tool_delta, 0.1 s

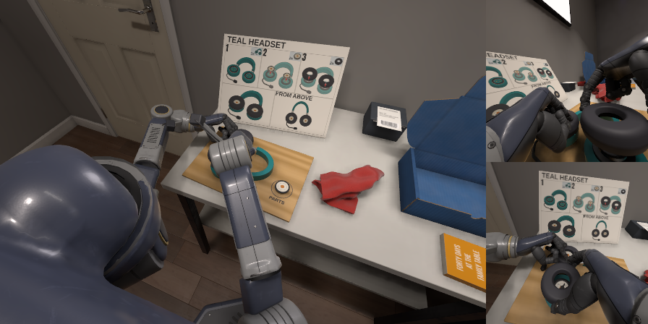R -52 486 431, -41 87 29, 57 0 82, 81, tips 16 0 125, 24 95 125, 6 95 125, -10 43 56, -22 42 51. L -28 515 511, 69 63 -36, -72 55 -42, 0, tips 21 -44 80, 17 -50 125, 6 -44 74, -10 -40 66, -22 -38 60. Base. Camera 1340, 0 77 63, 100 0 0

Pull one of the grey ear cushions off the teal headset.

R500501501500500500485t504548494i497473500m499477497r500500500l500500500 L492507511498499498500t501500500i502513495m500500500r500500500l500500500
